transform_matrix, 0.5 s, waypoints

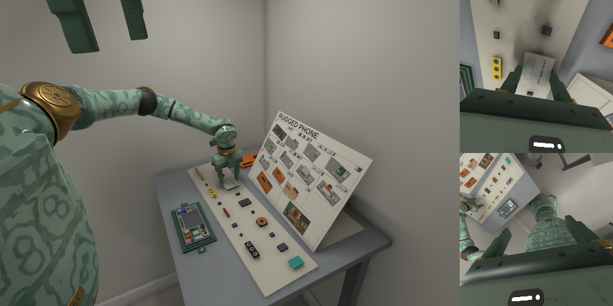R 344 54 598, 0 0 -100, 0 -100 0, 110. L 388 556 36, -1 -1 -100, 87 49 -1, 57. Base. Camera 479 -217 603, -9 86 -50, 100 5 -8
right matrix: 1.000 0.001 -0.003 0.344 0.001 -1.000 -0.001 0.054 -0.003 0.001 -1.000 0.598; gripper: 0.110
left matrix: -0.488 0.873 -0.009 0.388 0.873 0.488 -0.010 0.556 -0.004 -0.013 -1.000 0.036; gripper: 0.057
base: 0.000 0.000 0.000

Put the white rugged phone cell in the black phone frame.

left matrix: -0.486 0.874 -0.008 0.387 0.874 0.486 -0.008 0.555 -0.004 -0.011 -1.000 0.028; gripper: 0.067
